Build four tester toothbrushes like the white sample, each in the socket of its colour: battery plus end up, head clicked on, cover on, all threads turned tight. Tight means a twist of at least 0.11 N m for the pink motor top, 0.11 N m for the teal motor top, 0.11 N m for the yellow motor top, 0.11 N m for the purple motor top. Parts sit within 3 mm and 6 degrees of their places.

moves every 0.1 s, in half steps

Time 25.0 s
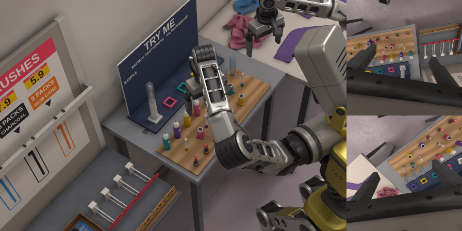C550 R557783550500600500413500451110e626748541 L504784489500600500413500451110e520749421

hold
R500496500 L500496500
R500482500e500482500 L500482500e500482500
R500466500e500464500 L500466500e500464500
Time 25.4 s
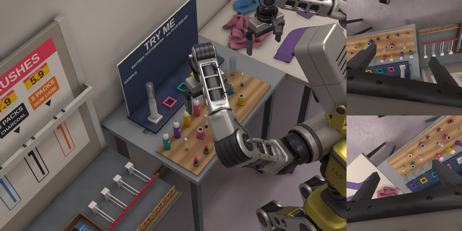C550 R557780550500600500413500451110e626747541 L504781489500600500413500451110e520748422

R500454500e500458500 L500456500e500456500
R500448500e497460497 L500448500e503456503
R500454500e497460497 L500454500e502458501
R500462500e500460500 L500460500e500460500
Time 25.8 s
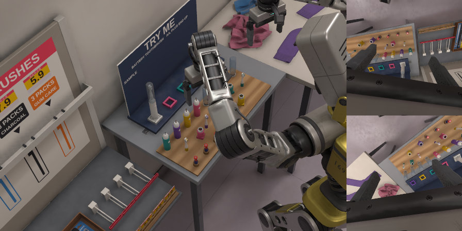C550 R557769550500600500413500451110e625737541 L505770489500600500413500451110e521738422

R500462500e500460500 L500460500e500460500
R500462500e500460500 L500460500e500462500
R500464500e502462501 L500466500e498462499
R500474500e505460504 L500476500e495466496
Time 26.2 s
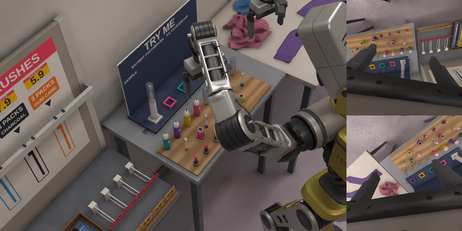C550 R557761550500600500413500451110e625729541 L504762489500600500413500451110e521729422

R500488500e505476504 L500488500e495480496
hold
hold
hold
hold
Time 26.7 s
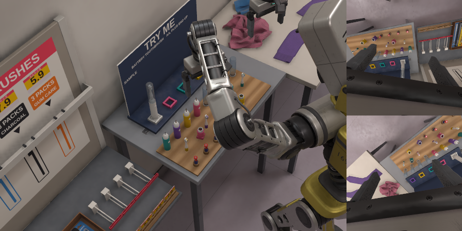C550 R557760550500600500413500451110e626725541 L504761489500600500413500451110e520727421

hold
B501500506
B504500516
B506500528
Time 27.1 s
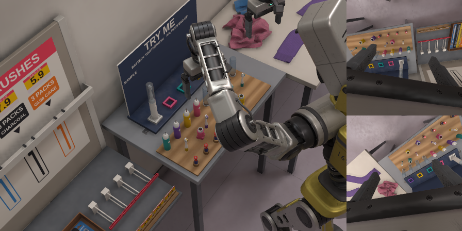C550 R554760549500600500414500448110e624725542 L503761486500600500415500448110e521727420

R497500500 B508500538
L498500499 B511501548
R498500499 L500500497 B513501557
B514501564
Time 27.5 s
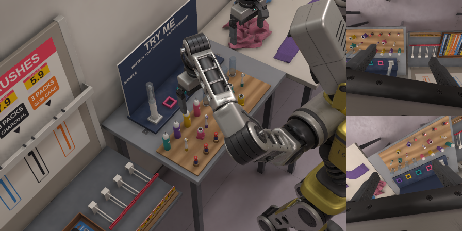C550 R539760542500600500424500435110e610726546 L499761472500600500424500435110e526727411

B515501569
B516501573
B517501576
R498500499 L498500499 B517501577
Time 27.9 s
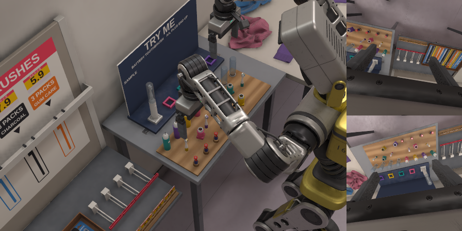C550 R519760529500600500440500420110e588726549 L496761452500600500441500420110e537727398

B517501576
B516501572
B515501567
B513501562
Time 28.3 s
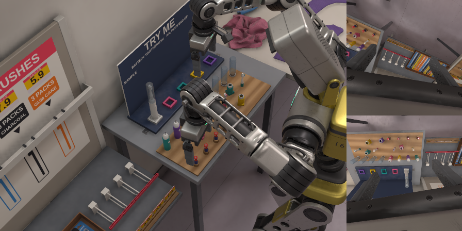C550 R504760512500600500459500409110e566726547 L498761432500600500460500409110e550727388

R502500501 B512501555
L502500501 B510500545
B508500535
B505500525
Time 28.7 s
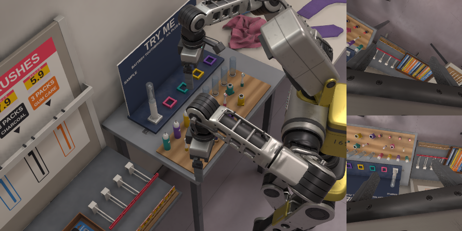C550 R497760501500600500472500404110e553726543 L502761421500600500472500404110e559727383

B503500514
R502500501 L499500502
hold
hold
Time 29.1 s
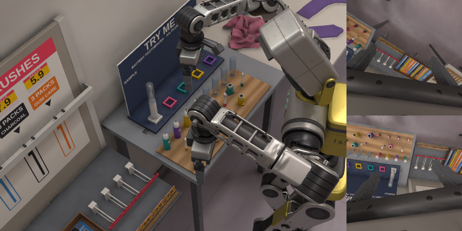C550 R496760500500600500473500404110e551726543 L502761420500600500473500404110e561727383

hold
hold
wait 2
R500502500
R498510506501504498500
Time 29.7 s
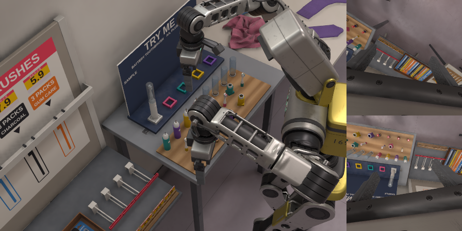C550 R496760500500600500473500404110e551726543 L502761420500600500473500404110e561727383

R492526515501510496500e487512518
R488546526502516494500e476524530
R485566535504522493500e472534542
R486584541507528492500e465546552
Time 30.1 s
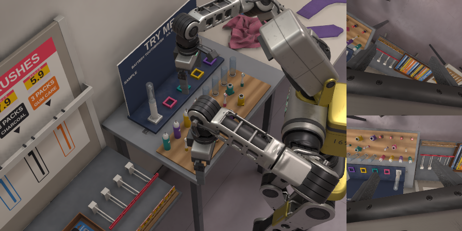C550 R494770505504600502462503408110e546730549 L502761420500600500473500404110e561727383

R486598546508532494500e463558561
R490608547507534495500e465568565
R497614546505536497500e469578569
R503616542504536501500e475586568
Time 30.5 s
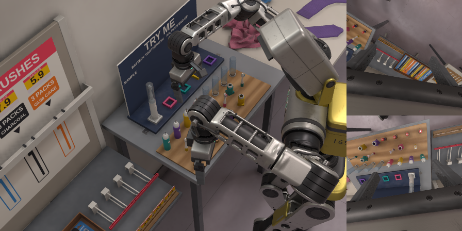C550 R492794515509599505440510421110e538745563 L502761420500600500473500404110e561727383

R508614539503538503500e485590566
R511606533500538506500e493590563
R516596527499536507500e501586557
R518586521498534509500e508578549
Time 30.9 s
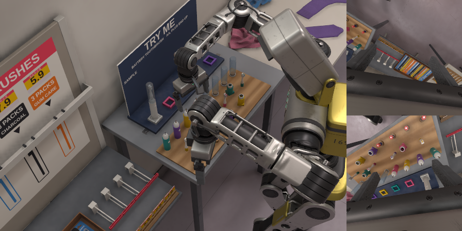C550 R494818523506600504420507441110e537765577 L502761420500600500473500404110e561727383

R517572517498530509500e511572542
R515556513496526507500e512562532
R513542509498520506500e513544525
R510526506499514504500e511528518
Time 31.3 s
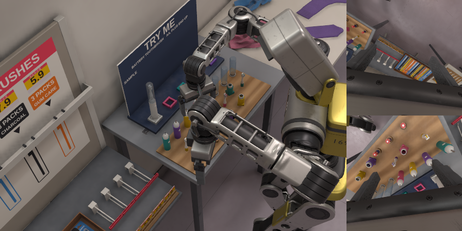C550 R498831526501600501409501458110e539778584 L502761420500600500473500404110e561727383

R506512502
hold
hold
hold
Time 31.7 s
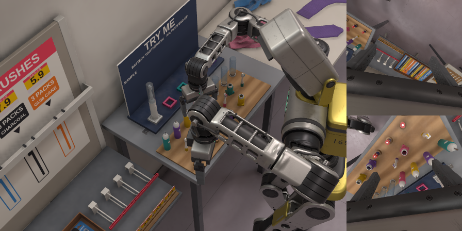C550 R499833526500600500408500461110e540780585 L502761420500600500473500404110e561727383

R500520500500500500460
R500540500497500500460
R500546500498500499460
R500544500500500500473
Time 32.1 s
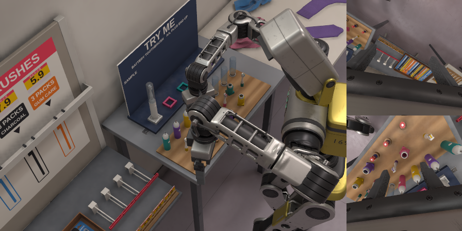C550 R499841526500600500408500461050e540784586 L502761420500600500473500404110e561727383

R501546498
R501546498
R498544499
R500546500
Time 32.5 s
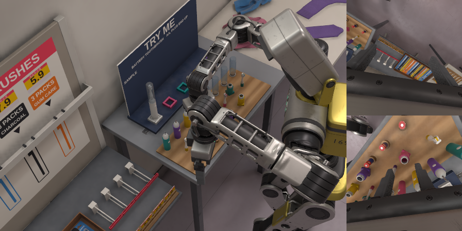C550 R499851526500600500408500461044e540789585 L502761420500600500473500404110e561727383

R500546500
R500542500
R500526500
hold
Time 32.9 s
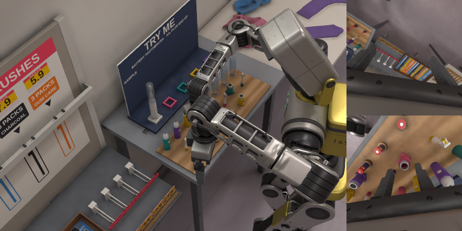C550 R499858526500600500408500461044e540794584 L502761420500600500473500404110e561727383

hold
hold
R500508500e498496499
R500518500
R500534500
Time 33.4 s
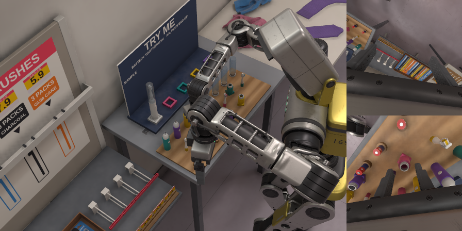C550 R499860526500600500408500461044e540794584 L502761420500600500473500404110e561727383

R500544500
R500536500
R500524500
R500512500
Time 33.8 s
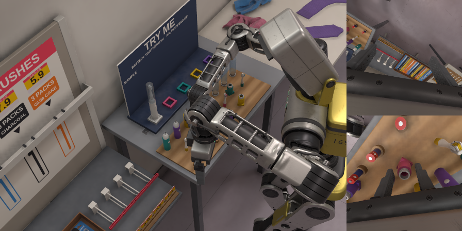C550 R499868526500600500408500461044e540798583 L502761420500600500473500404110e561727383

hold
hold
R500500500500500500479
hold
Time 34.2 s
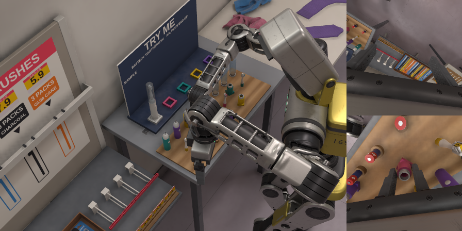C550 R499868526500600500408500461027e540798583 L502761420500600500473500404110e561727383

hold
hold
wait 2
R500490500
R500478500
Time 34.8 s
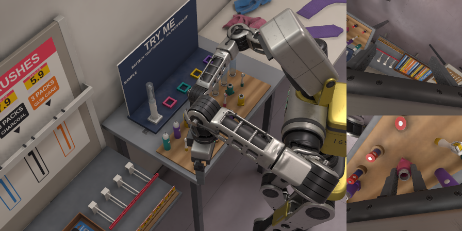C550 R499867526500600500408500461027e540798583 L502761420500600500473500404110e561727383

R500458500
R499438502
R495418506e499452510
R490408515500502500500
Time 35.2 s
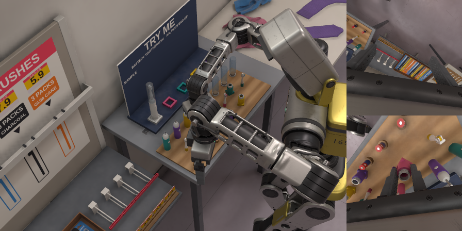C550 R498852527500600500408500461027e540791585 L502761420500600500473500404110e561727383

R477414533500506500500
R462428552501508498500
R451452569501512498500
R446476577500516500500
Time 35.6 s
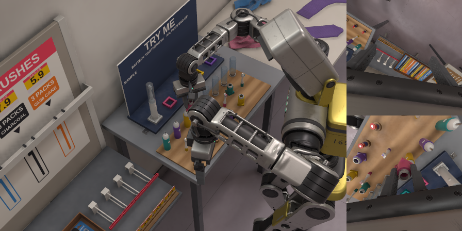C550 R489838539501600500405501469027e542783588 L502761420500600500473500404110e561727383

R442498582500518500500
R440514583502518501500
R443528580502518501500
R445540575502516501500
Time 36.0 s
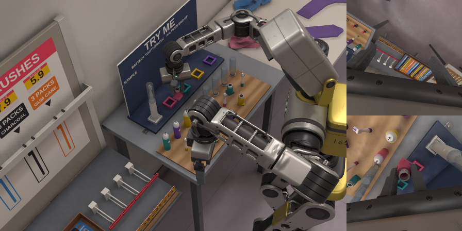C550 R476842558501600500402501482027e542785588 L502761420500600500473500404110e561727383

R451556569502512501500
R456566560502510501500e486526477
R467566543502508501500e484526476
R479562527e487528478
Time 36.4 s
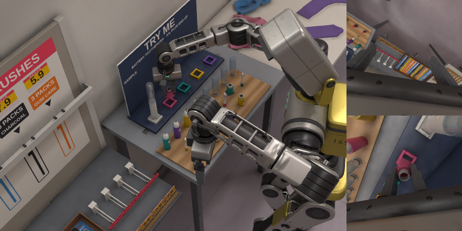C550 R468855569501600500401501489027e539790583 L502761420500600500473500404110e561727383

R491548513e495522488
R496530505e498512493
hold
R501504498
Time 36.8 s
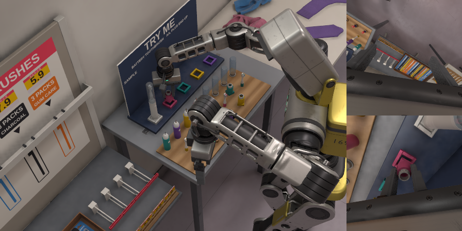C550 R467861570500600500401500489027e538794581 L502761420500600500473500404110e561727383

hold
hold
R500508500
R498516499500502500500
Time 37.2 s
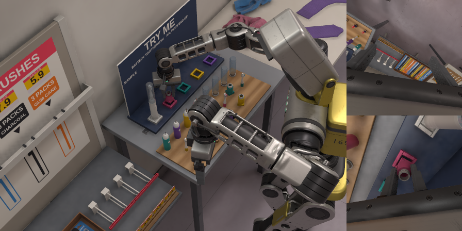C550 R467862570500600500401500489027e538794581 L502761420500600500473500404110e561727383

R498518499
R500516500
R500520500
R500522500
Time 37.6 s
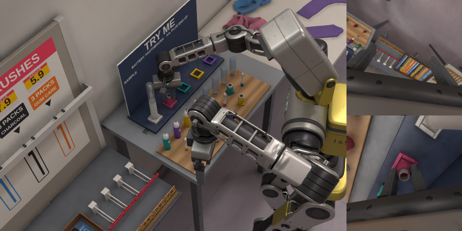C550 R467866570500600500401500490027e537796580 L502761420500600500473500404110e561727383

R500514500
hold
R500508500
hold
R500506500
R500504500
R500502500500500500517
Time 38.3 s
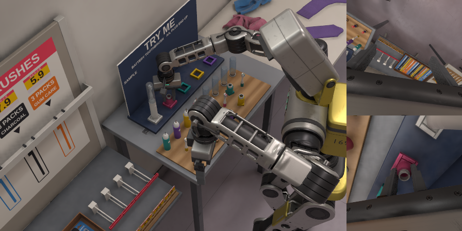C550 R467867570500600500401500490028e537797579 L502761420500600500473500404110e561727383

R500500500
hold
hold
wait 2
R500492500
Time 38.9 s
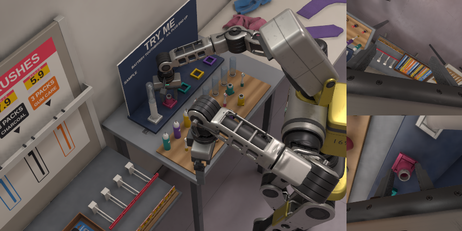C550 R467867570500600500401500490044e537797580 L502761420500600500473500404110e561727383

R503480500
R511466502500498500500
R527456505500496500500
R552452511497490500500
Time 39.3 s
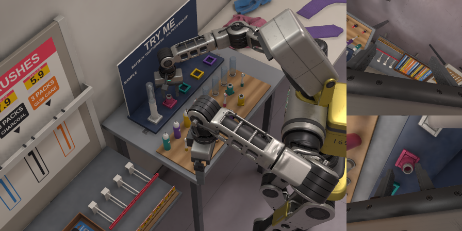C550 R470860571500600501401500488044e540794585 L502761420500600500473500404110e561727383

R575456515498486499500e564472572
R588460518500482500500e573472572
R592464517500478500500e577476564
R593468518498476499500
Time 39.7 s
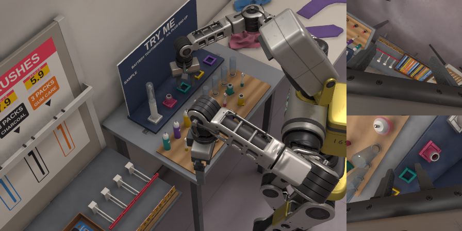C550 R488851574499600500403499475044e556788600 L502761420500600500473500404110e561727383

R596472518500474497500
R595474519500474497500
R596480520498474499500
R598488519498474499500
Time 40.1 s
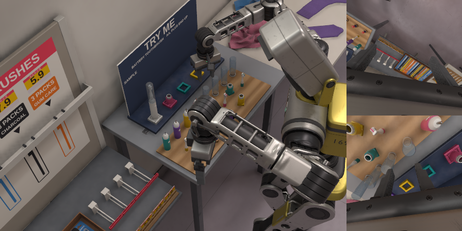C550 R510845578499600500410499456044e575785610 L502761420500600500473500404110e561727383

R598498519501476498500
R591518518501480498500
R578536515498486499500
R547550510498492499500
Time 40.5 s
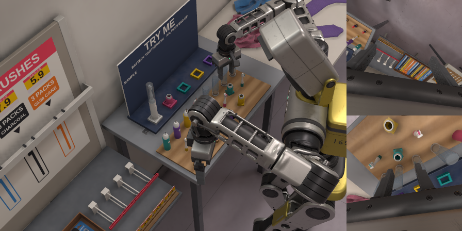C550 R529848582499600500418499443044e594786613 L502761420500600500473500404110e561727383

R520556504
R506544500
R500526500
R500512500
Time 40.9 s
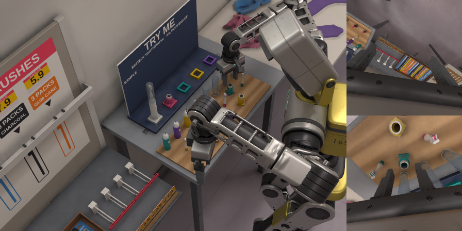C550 R532857583500600500418500442044e596788613 L502761420500600500473500404110e561727383

hold
hold
R500508500
R500520500
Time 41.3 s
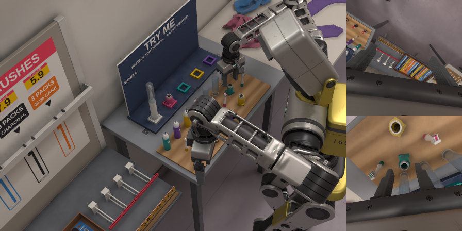C550 R532859583500600500418500442044e596788613 L502761420500600500473500404110e561727383

R500534500e490502499
R498544499
R498536499
R501524498
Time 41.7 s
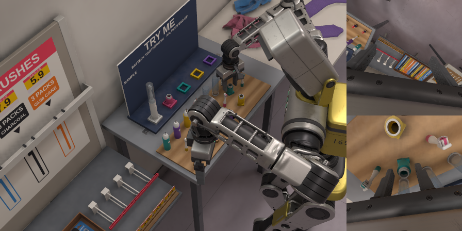C550 R532867582500600500418500442044e593789613 L502761420500600500473500404110e561727383

R500512500
R500504500
hold
R500500500500500500479
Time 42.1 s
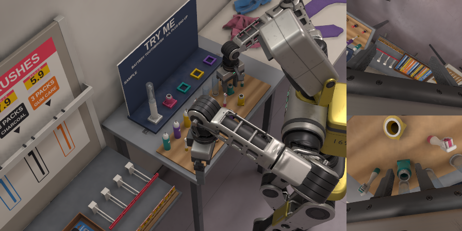C550 R532868582500600500418500442044e593790613 L502761420500600500473500404110e561727383

hold
hold
hold
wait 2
R500490500
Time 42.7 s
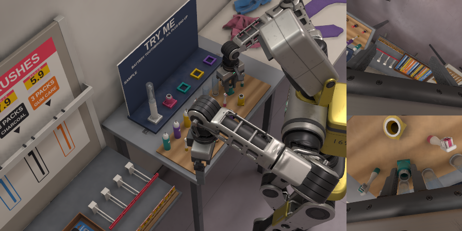C550 R532868582500600500418500442027e593790613 L502761420500600500473500404110e561727383

R500478500
R500458500
R500438500
R500420500
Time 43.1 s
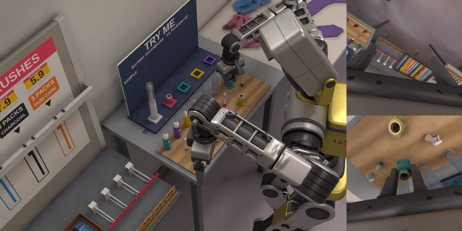C550 R532857582500600500418500442027e595788613 L502761420500600500473500404110e561727383

R496410502
R478414504500496500500
R454430507500490500500
R427458511501484498500e435488496
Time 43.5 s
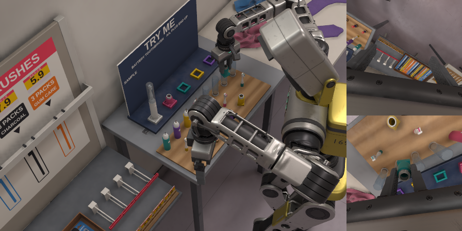C550 R525840584499600500421499438027e593784613 L502761420500600500473500404110e561727383

R407484515501480498500e416490490
R400504517500476500500
R402518515499472502500
R405530515502472501500
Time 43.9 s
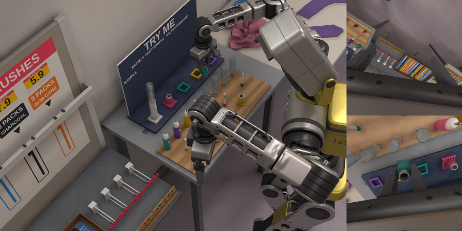C550 R503841587501600499435500424027e574784609 L502761420500600500473500404110e561727383

R407540515502476501500
R413550514502478501500
R422556514502482501500
R444562509500490503500e452524466
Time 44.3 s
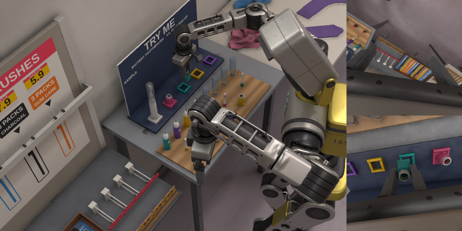C550 R485852590501600499447500415027e557788601 L502761420500600500473500404110e561727383

R471562506500496503500e469520478
R489546504502498501500
R499530502
R500514503
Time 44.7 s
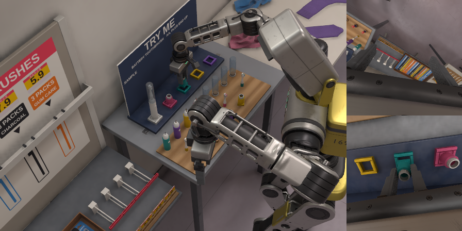C550 R483861590500600500448500415027e553792597 L502761420500600500473500404110e561727383

hold
hold
R501500498
hold
R500502500
